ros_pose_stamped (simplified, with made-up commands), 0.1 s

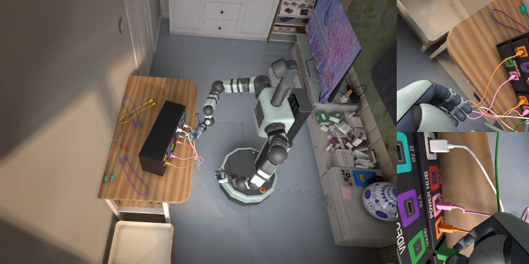R 586 -6 114, 95 28 -16, -16 -3 -99, 2, tips 12 29 105, 13 49 106, 5 37 54, -8 36 48. L 417 306 219, 28 -94 -19, -43 -29 86, 24, tips 12 -21 104, 18 -58 106, 3 -57 105, -10 -58 102. Base. Camera 674 965 1658, -10 -54 -83, -99 9 5
right_pose: {position: {x: 0.5861, y: -0.0061, z: 0.1136}, orientation: {x: -0.607, y: 0.461, z: -0.384, w: 0.522}}
right_gripper: {position: 0.0016}
right_thumb: {thumb_x: 0.0123, thumb_y: 0.0288, thumb_z: 0.1050}
right_index: {index_x: 0.0132, index_y: 0.0489, index_z: 0.1058}
right_middle: {middle_x: 0.0053, middle_y: 0.0371, middle_z: 0.0543}
right_ring: {ring_x: -0.0084, ring_y: 0.0361, ring_z: 0.0476}
left_pose: {position: {x: 0.4166, y: 0.3060, z: 0.2188}, orientation: {x: 0.766, y: -0.088, z: 0.248, w: 0.587}}
left_gripper: {position: 0.0236}
left_thumb: {thumb_x: 0.0124, thumb_y: -0.0214, thumb_z: 0.1041}
left_index: {index_x: 0.0176, index_y: -0.0579, index_z: 0.1056}
left_middle: {middle_x: 0.0035, middle_y: -0.0573, middle_z: 0.1051}
left_ring: {ring_x: -0.0104, ring_y: -0.0578, ring_z: 0.1022}
base: {forward: 0.0000, left: 0.0000, turn_left: 0.000}

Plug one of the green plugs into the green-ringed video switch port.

right_pose: {position: {x: 0.5859, y: -0.0076, z: 0.1137}, orientation: {x: -0.607, y: 0.461, z: -0.384, w: 0.522}}
right_gripper: {position: 0.0001}
right_thumb: {thumb_x: 0.0133, thumb_y: 0.0383, thumb_z: 0.1022}
right_index: {index_x: 0.0145, index_y: 0.0401, index_z: 0.1030}
right_middle: {middle_x: 0.0053, middle_y: 0.0371, middle_z: 0.0544}
right_ring: {ring_x: -0.0084, ring_y: 0.0362, ring_z: 0.0475}
left_pose: {position: {x: 0.4166, y: 0.3059, z: 0.2189}, orientation: {x: 0.766, y: -0.088, z: 0.247, w: 0.586}}
left_gripper: {position: 0.0235}
left_thumb: {thumb_x: 0.0126, thumb_y: -0.0211, thumb_z: 0.1041}
left_index: {index_x: 0.0176, index_y: -0.0578, index_z: 0.1056}
left_middle: {middle_x: 0.0035, middle_y: -0.0575, middle_z: 0.1051}
